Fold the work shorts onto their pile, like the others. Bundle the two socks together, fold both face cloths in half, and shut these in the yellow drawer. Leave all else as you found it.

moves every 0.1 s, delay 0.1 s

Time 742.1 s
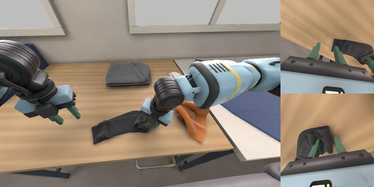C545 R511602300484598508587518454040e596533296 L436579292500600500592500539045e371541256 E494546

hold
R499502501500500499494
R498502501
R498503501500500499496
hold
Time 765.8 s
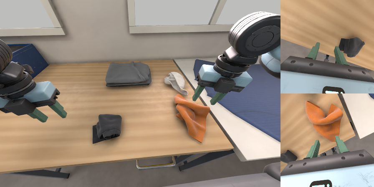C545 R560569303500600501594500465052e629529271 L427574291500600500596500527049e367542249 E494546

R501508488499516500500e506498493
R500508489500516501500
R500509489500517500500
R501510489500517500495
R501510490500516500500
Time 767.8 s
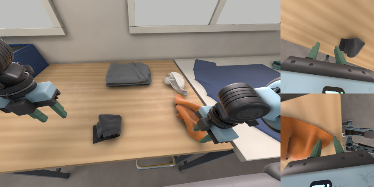C545 R562600285500600500510500400037e635539263 L427574291499600500596501527049e367542249 E494546

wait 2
R500501501
R501502502
R502503503500499500500
R502503502
R501502501
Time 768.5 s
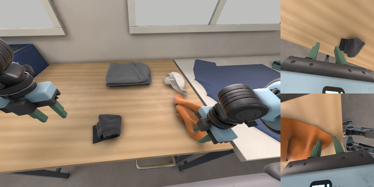C545 R562601285500600500510500400037e636539263 L427574291499600500596501527049e367542249 E494546

hold
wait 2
R500501500
R500502500
R500503500500500500497
R500503500
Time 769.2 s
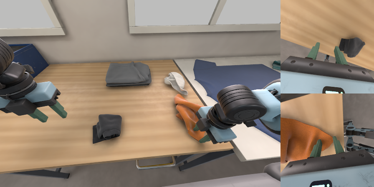C545 R562602285500600500510500400037e636540263 L427574291499600500596501527049e367542249 E494546

R501503500
hold
R500502500
R500503500
R500503500499500500503
hold
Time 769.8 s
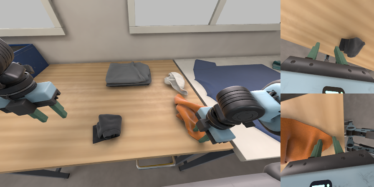C545 R562603286500600501510501400034e636540263 L427574291499600500596501527049e367542249 E494546

hold
R501502500500500500497
hold
hold
hold
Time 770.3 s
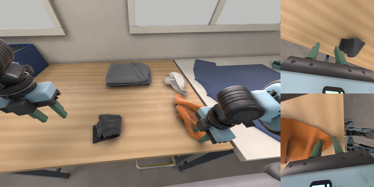C545 R562603286500600501510501401034e636540263 L427574291499600500596501527049e367542249 E494546

hold
R500503499499500500497
R500503500499500500496
hold
R500502499500500500503
R500502499500500500497
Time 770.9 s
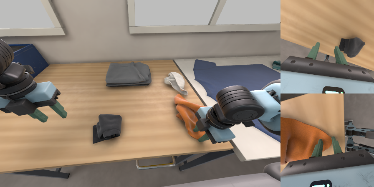C545 R562603286500600501510501401033e636540263 L427574291499600500596501527049e367542249 E494546

R500503500
hold
hold
R501502500499500500497
hold
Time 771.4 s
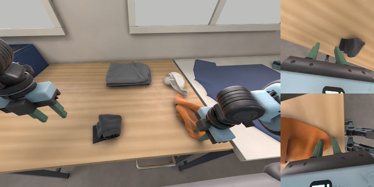C545 R562603286500600501510501401024e636540263 L427574291499600500596501527049e367542249 E494546

R500503500
hold
R500503500499501500497
hold
hold
R501502500
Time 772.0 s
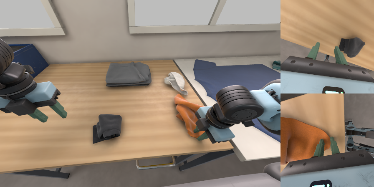C545 R562603286500600500509500400021e636540263 L427574291499600500596501527049e367542249 E494546

R501502500500500500497
R500503500
hold
hold
R500502500499500500496
hold
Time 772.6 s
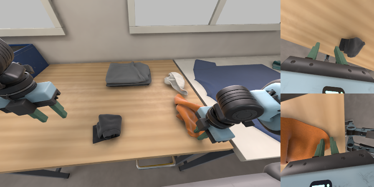C545 R562603286500600500509501400015e636540263 L427574291499600500596501527049e367542249 E494546

R500503499
hold
R500503500500499500493
R500503500500499500493
hold
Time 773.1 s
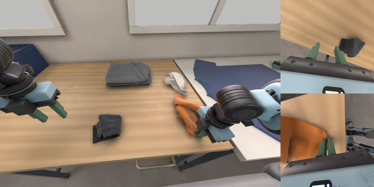C545 R562603286500600501510501401006e636540263 L427574291499600500596501527049e367542249 E494546

hold
R500502499
hold
R501503500499500500495
hold
hold
R500503499
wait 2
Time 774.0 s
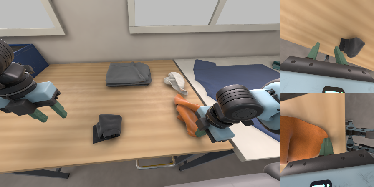C545 R562603286500600500510500401000e636540263 L427574291499600500596501527049e367542249 E494546

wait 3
R500502499
hold
hold
R500499500
R500497500500501500500
R500494500
R500491500500501499519
R500488501
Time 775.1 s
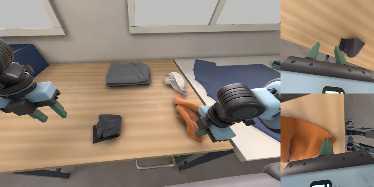C545 R562601286500600500509500400000e635539263 L427574291499600500596501527049e367542249 E494546

R500487503500500500540
R500488503500500500528
R500490503500500500527
R499492504
R500495503
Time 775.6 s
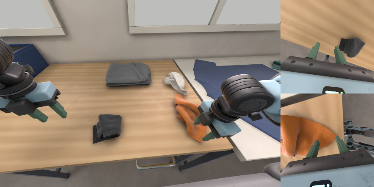C545 R562594288500600500509500400060e635537263 L427574291499600500596501527049e367542249 E494546

R500498502
hold
R500500500
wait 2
R500502500500501500500
R501505500500503500500
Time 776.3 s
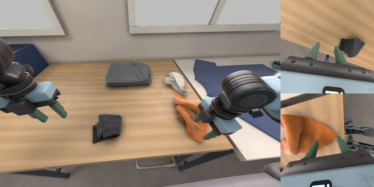C545 R562594289500600500509500400060e635537264 L427574291499600500596501527049e367542249 E494546

R502508501500505500500
R502510501500505500500
R502512501500506500500
R502512501500506500500
R502509501500505500500
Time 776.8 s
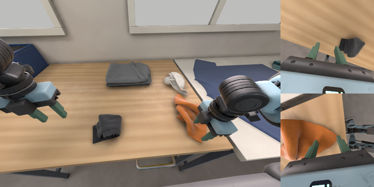C545 R563599289500600500499500400060e635540263 L427574291499600500596501527049e367542249 E494546

R501506501500503500500
hold
hold
hold
R500501500
R500502500
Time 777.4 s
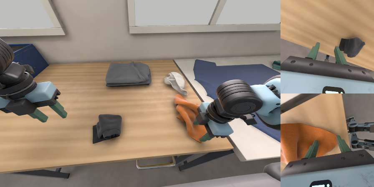C545 R564601289500600500495500400060e635540263 L427574291499600500596501527049e367542249 E494546

R500503500
R500503500
R500503500
R500503500
R500503500
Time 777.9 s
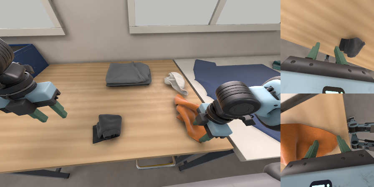C545 R564602289500600500496500400060e635541263 L427574291499600500596501527049e367542249 E494546

R500503500
R500503500
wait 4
R500503500
hold
hold
R500503500500500500490
hold
hold
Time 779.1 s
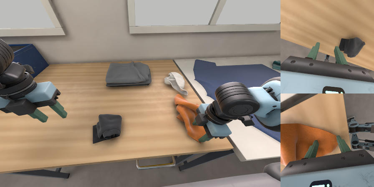C545 R564603290500600501496501400051e635541263 L427574291499600500596501527049e367542249 E494546

hold
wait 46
R500503499499500500490
hold
hold
R501503500500500500497
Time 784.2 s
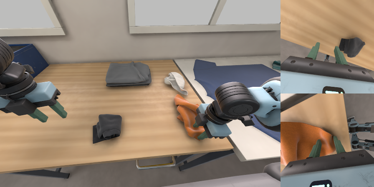C545 R563603289500600500496500400041e635541263 L427574291499600500596501527049e367542249 E494546

hold
hold
R501504499499500500490
R501503499499500500490
hold
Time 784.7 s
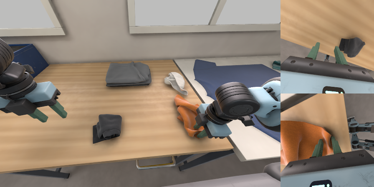C545 R564603289500600500496500400028e636541263 L427574291499600500596501527049e367542249 E494546

hold
R500503500500500500490
R500504500500500500490
R500503499
hold
R501503499499500500491
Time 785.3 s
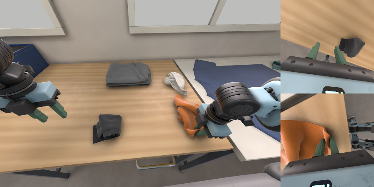C545 R564603290500600501496501400018e636541263 L427574291499600500596501527049e367542249 E494546

R501503499499500500491
R500503499500500500495
R500504499500500500495
hold
R501503500
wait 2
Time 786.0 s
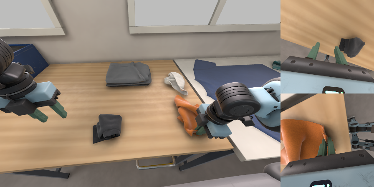C545 R564603290500600501496501400005e636541263 L427574291499600500596501527049e367542249 E494546

hold
hold
R500496501
R500490502499500501500
R499482504
R498475506499499502500
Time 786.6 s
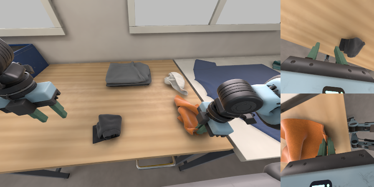C545 R563600290499600500496500400005e636541262 L427574291499600500596501527049e367542249 E494546

R496470507499498502500
R496468508499498503500
R496467508500499504500
R495467509500499506500
R494468509499498507500e499488499
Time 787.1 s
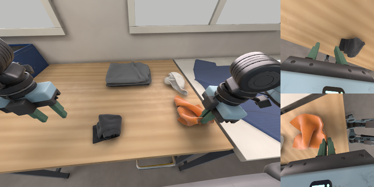C545 R561581295491600499499499400005e635535263 L427574291499600500596501527049e367542249 E494546

R493468510499498508500
R492468511500498509500
R492468510500498510500
R492467510499498509500
R492467510499498509500
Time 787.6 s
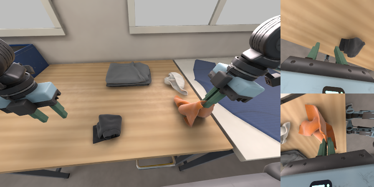C545 R557564300475597497503498400005e634531263 L427574291499600500596501527049e367542249 E494546

R491467509500498509500
R490468507500498509500
R489468506501499510500
R489467506502500512500e498491499
R489466506502500512500
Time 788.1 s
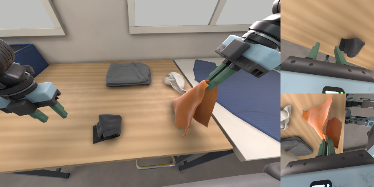C545 R552545304458591498505500400005e633527265 L427574291499600500596501527049e367542249 E494546

R488466506502500512500
R487466506503500513500
R487467506503500513500
R486467506503500513500
R486466505503500513500
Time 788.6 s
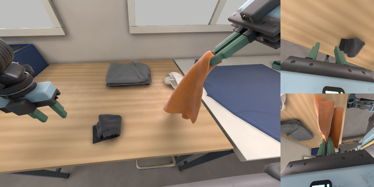C545 R545527307438578502505506400005e631524266 L427574291499600500596501527049e367542249 E494546

R485466504503500513500
R485466504503500513500
R486468504503500512500e496492502
R487471503503501511500e497493501
R490477502502501508500
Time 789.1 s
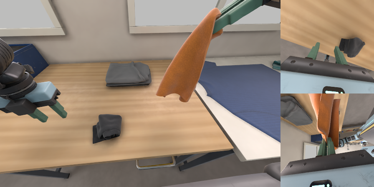C545 R538511309423564505503511401005e629522268 L427574291499600500596501527049e367542249 E494546

R493485502502500506500
R496492501
hold
hold
hold
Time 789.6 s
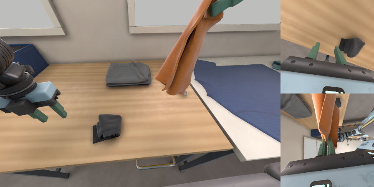C545 R535505309419558507502513401005e628521269 L427574291499600500596501527049e367542249 E494546

hold
hold
hold
hold
hold
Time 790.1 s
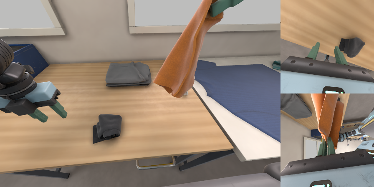C545 R535505309419558507502513401005e628521269 L427574291499600500596501527049e367542249 E494546

hold
hold
hold
hold
hold
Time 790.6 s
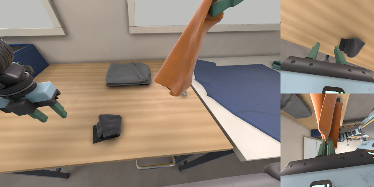C545 R535505309419558507502513401005e628521269 L427574291499600500596501527049e367542249 E494546

hold
hold
hold
hold
hold
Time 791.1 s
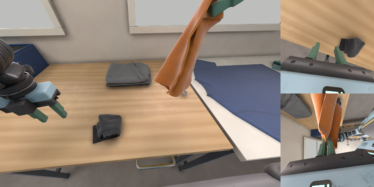C545 R535505309419558507502513401005e628521269 L427574291499600500596501527049e367542249 E494546

hold
hold
hold
hold
hold
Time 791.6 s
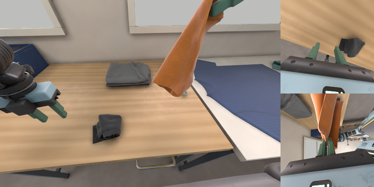C545 R535505309419558507502513401005e628521269 L427574291499600500596501527049e367542249 E494546

hold
hold
hold
hold
hold
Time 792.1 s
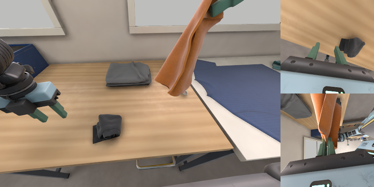C545 R535505309419558507502513401005e628521269 L427574291499600500596501527049e367542249 E494546

hold
hold
hold
hold
hold
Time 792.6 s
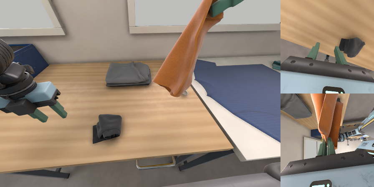C545 R535505309419558507502513401005e628521269 L427574291499600500596501527049e367542249 E494546

hold
hold
R499500502 L503499501500498498500
R499500503500501500500 L506498502499496496500
R498500505500502500500 L510497503499493494500
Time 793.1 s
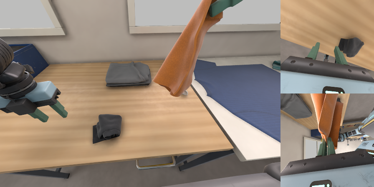C545 R535505310419558507501513401005e628521269 L428574291502600499595498530049e367542249 E494546

R498500507501503501500 L513496504499491492500
R498501508501504501500 L515495505498489491500
R498501508500504500500 L517495505498488490500
R498501509500503500500 L517495506499488490500
R497501509500503500500 L517495506499488490500
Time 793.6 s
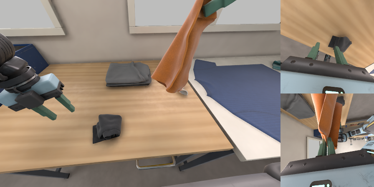C545 R534506314419558512495513401005e627520270 L436571294519598499586484549049e368543251 E494546

R497501508500504500500 L517494506498488490500
R497500508501504500500 L517494506498488489500
R498500509501504500500 L517494506498488489500
R498501509500504500500 L516494505498488490500
R498501509500504500500 L516494506499488490500
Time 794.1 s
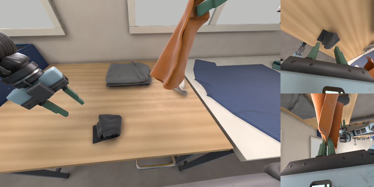C545 R532506319420558517489514402005e625520271 L445568297537593502568471567049e369544252 E494546

R497501509500504500500 L517494507499488490500
R497501509500504500500 L517494506498488489500e499499498
R497501508500503500500 L516494506498488489500e499500498
R498501508501503500500 L516494507499488490500
R498501509501504500500 L516494507499488490500
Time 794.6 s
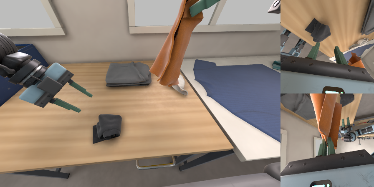C545 R531507323421558522483514402005e624519273 L454564301553584510545462581049e369545251 E494546

R498500509500504500500 L516493507498488490500
R497501509500504500500 L516493507498488490500
R498501509500504500500e498495500 L516494507499488490500
R498501508500504500500 L515494507499488489500
R498500508500504500500 L515493507498488489500
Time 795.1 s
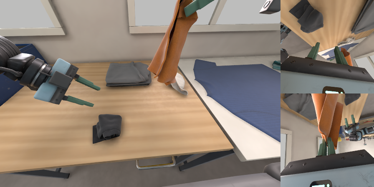C545 R530507328423558527476514404005e622517273 L463561305565573521517459590049e369547251 E494546

R497501508500503500500 L515493507498488490500
R497501509500503501500 L515493507499488490500
R498501509500504501500 L515494507499488490500
R498501508500504500500 L515494507498488490500
R498500508501504500500 L515494507498488490500
